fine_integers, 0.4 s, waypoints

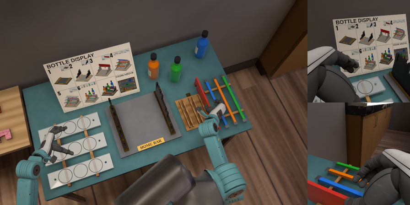R 435 -427 126, 64 -3 -77, 3 -100 6, 31, tips 15 24 124, 21 70 125, 5 70 125. L 474 264 241, 0 -64 -77, -100 0 0, 96, tips 15 12 123, 21 -106 124, 4 -106 125. Base. Camera 32 51 1493, 35 -15 -93, -37 -93 1
43498,-42740,12591,29092,822,10535,3109,1517,2376,12409,2134,6976,12540,462,6992,12470,47374,26359,24091,18127,-18209,6572,9600,1519,1200,12309,2119,-10568,12423,408,-10622,12529,0,0,0

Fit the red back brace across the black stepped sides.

43347,-43305,12431,29353,-489,10658,3118,1498,2354,12409,2202,7069,12452,466,6936,12502,47340,26398,24107,18129,-18214,6566,9600,1513,1192,12312,2123,-10561,12426,408,-10614,12531,16,-70,-2
